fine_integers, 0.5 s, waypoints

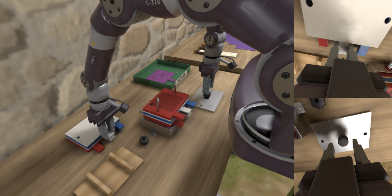R 294 -257 886, -1 0 -100, 1 -100 0, 50. L 520 169 856, -1 0 -100, 1 -100 0, 25. Base. Camera 109 478 1324, 49 -67 -56, -83 -55 -6
29433,-25681,88642,31413,147,-117,5018,52011,16892,85614,-31409,-107,146,2509,0,0,0

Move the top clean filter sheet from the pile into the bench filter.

29441,-25667,88643,31420,147,-119,5018,52001,16924,88213,-31413,-108,139,2022,6,-3,0
